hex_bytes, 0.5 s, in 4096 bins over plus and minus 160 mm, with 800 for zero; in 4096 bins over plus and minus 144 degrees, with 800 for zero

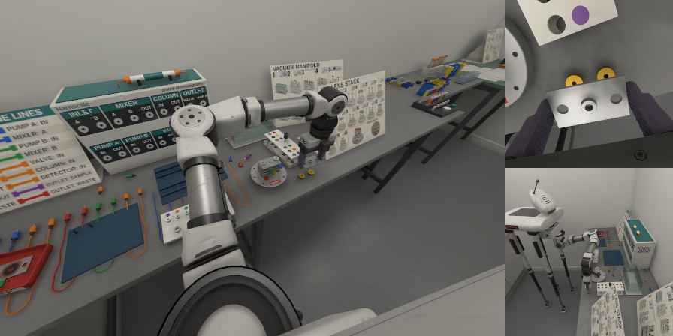R 213 425 449, 0 100 0, 91 0 41, 75. Base. Camera 505, 0 71 70, 100 0 0

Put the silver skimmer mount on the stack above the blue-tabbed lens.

98745E53E7FF801807684800800800
